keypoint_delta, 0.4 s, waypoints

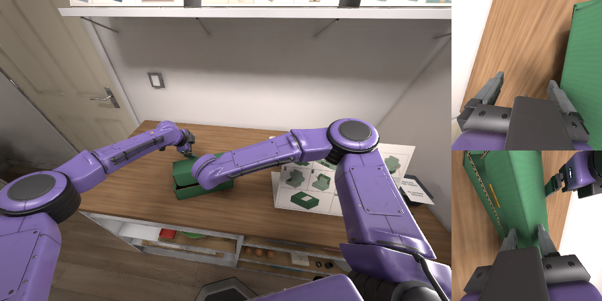R -71 475 379, -13 76 63, -16 -65 75, 44. L -162 507 554, 23 82 53, 18 50 -85, 93. Base. Head -12 44. Camera 606, 0 69 72, 100 0 0

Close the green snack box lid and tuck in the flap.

R503521489503513484496485517 L500501501501502495499498503 B500500500
